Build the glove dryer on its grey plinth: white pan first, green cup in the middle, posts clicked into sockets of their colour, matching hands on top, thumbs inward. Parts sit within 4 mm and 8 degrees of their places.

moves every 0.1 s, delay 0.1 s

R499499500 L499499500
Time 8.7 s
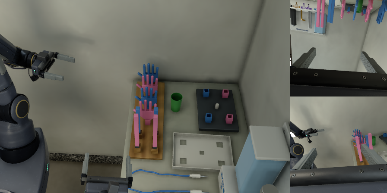C547 R472698376495507600598521504110e411650309 L424708483597511478522506597110e365636454

R499496500 L499497500e500497500
R499490500e500490500 L499490500e500490501
R498482500e500482500 L499482500e500482500
R498477500e500478500 L499477500e500478499
R499479500e501479500 L498479500e501479502
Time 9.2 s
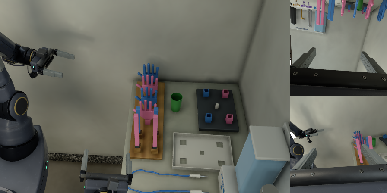C547 R472693376495507600598521504110e411646309 L424703483597511478522506597110e365632454

R499485500e501485500 L498485500e501484503
hold
hold
hold
hold
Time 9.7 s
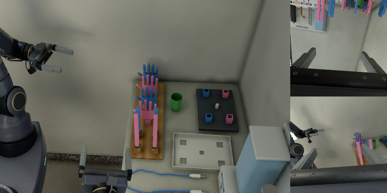C547 R472688376495507600598521504110e411640309 L424698484597511478522506597110e365625455

hold
L509501495504505499460
L519504491509510497460
L525505488514516494460
L526506487517521492500
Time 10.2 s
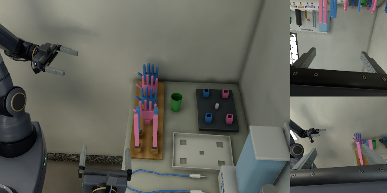C547 R472688376495507600598521504110e411640309 L430699481595511469531497595103e365626458

L526506486518525491460
L526506486518526491460
L526506485519528491460
L524507486518527492500
L523507487517526493500
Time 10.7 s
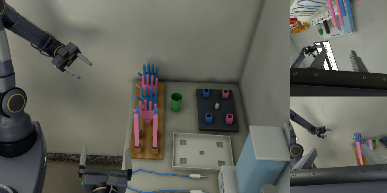C547 R472688376495507600598521504110e411640309 L443702474576512436564465569058e373630475

L523507489516523495500
L523507490515519496500
L522507490513516497500
L523508490513516498500
L525508490514516498500
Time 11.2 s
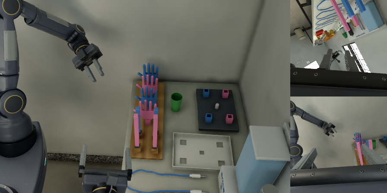C547 R472688376495507600598521504110e411640309 L457707467545529415580444523030e383635484

L524507492515515497500
L520506493515514497500
L519507493518516497500
L519508493521518496500
L519508495525518495500
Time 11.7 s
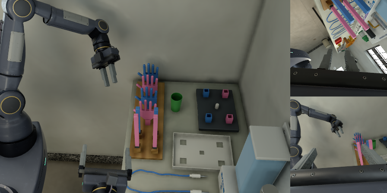C547 R472688376495507600598521504110e411640309 L469711463521553418577439481030e393639486

L518508496527518494500
L518507496529518492500
L517507498529517491500
L517506499530516490500
L518506500530515488500
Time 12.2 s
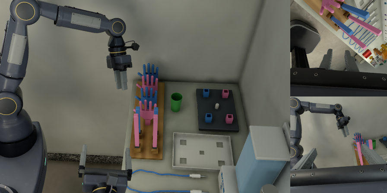C547 R472688376495507600598521504110e411640309 L479716462509585448555453431030e401638481

L518505500530514486500
L518504500530513484500
L519503500528512483500
L520501500526511482500
L520501499521510484500
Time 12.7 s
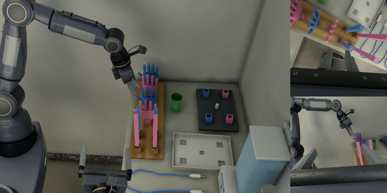C547 R472688376495507600598521504110e411640309 L489718461527596493526486404030e400635473

L518500497514508487500
L511501498507504493500
hold
hold
L498499501500500500500
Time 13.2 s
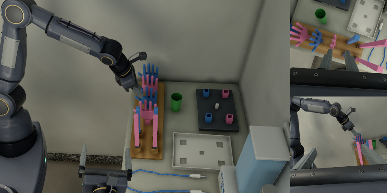C547 R472688376495507600598521504110e411640309 L496719460542591507515500401030e401633470

hold
L499499500 B504505496
B512513490
B522523483
B530532478
B536539473
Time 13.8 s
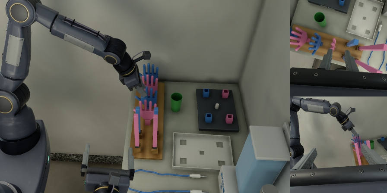C547 R475688377497507600598521501110e413640313 L501718461542590506513500401030e407634473

B541544468
B543546466
B545547465
B544545467
B541543468
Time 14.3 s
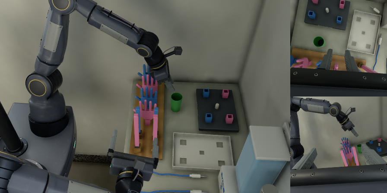C547 R495688388509507599597521490110e425640330 L530719468542591501501500400030e437634490

B536539472
B529532477
B522524483
B513514489
hold
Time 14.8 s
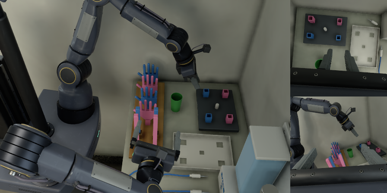C547 R511688394518507598596521481110e435640343 L554719471542591496492500400030e463633502

hold
hold
hold
hold
hold
